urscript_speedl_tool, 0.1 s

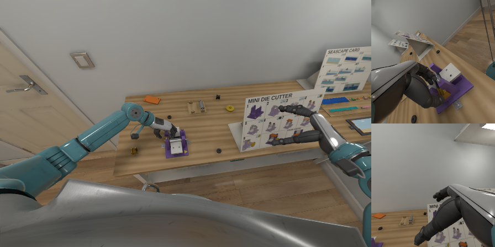R 294 342 234, -58 64 50, 35 -35 87, 96, tips 15 -12 123, 21 106 124, 4 106 125. L -100 587 336, 0 100 1, -99 0 -15, 42, tips 15 -19 124, 24 -75 126, 7 -75 125. Base. Camera 1552, 0 82 58, 100 0 0

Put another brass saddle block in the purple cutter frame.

speedl(in_tool([0.000, 0.000, 0.000, 0.00, 0.00, 0.00]), a=5) # right
rq_move(0) # right
set_thumb([0.000, 0.000, 0.000]) # right
set_index([0.000, 0.000, 0.000]) # right
set_middle([0.000, 0.000, 0.000]) # right
speedl(in_tool([-0.001, 0.068, -0.108, -0.01, 0.03, -0.51]), a=5) # left
rq_move(137) # left
set_thumb([0.000, 0.000, 0.000]) # left
set_index([0.000, 0.000, 0.000]) # left
set_middle([0.000, 0.000, 0.000]) # left
set_base([0.000, 0.000, 0.00])
